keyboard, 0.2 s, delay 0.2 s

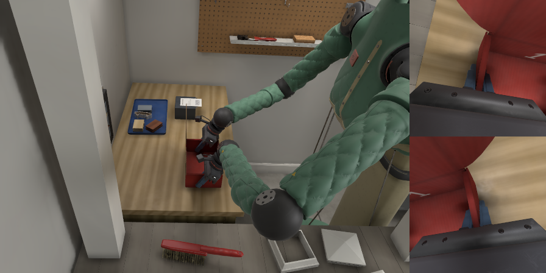R 23 968 1140, -50 86 -1, -2 0 100, 10. L 32 966 915, -51 86 -2, -3 0 100, 10. Base. Camera 1771, 4 62 79, 100 -6 0

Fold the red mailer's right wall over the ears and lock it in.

R> r1 x2 L> f7 j1 x1
